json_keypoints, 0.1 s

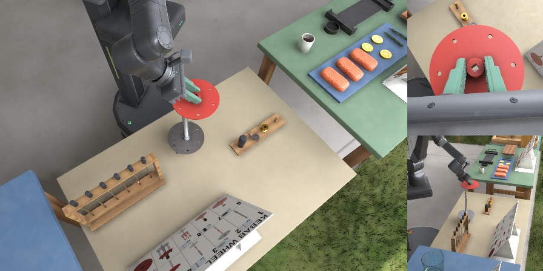R 423 -393 359, 56 29 -78, 46 -89 0, 25. Base. Camera 587 -812 1000, -13 43 -89, 93 36 3
{"arm": {"points": [356.4, -428.1, 452.5, 412.8, -373.2, 359.2, 433.6, -413.2, 359.1]}, "base": [0.0, 0.0, 0.000]}

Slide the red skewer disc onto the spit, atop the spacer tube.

{"arm": {"points": [325.9, -433.9, 447.1, 387.9, -389.9, 353.7, 397.3, -408.0, 353.6]}, "base": [-0.1, -0.2, 0.000]}
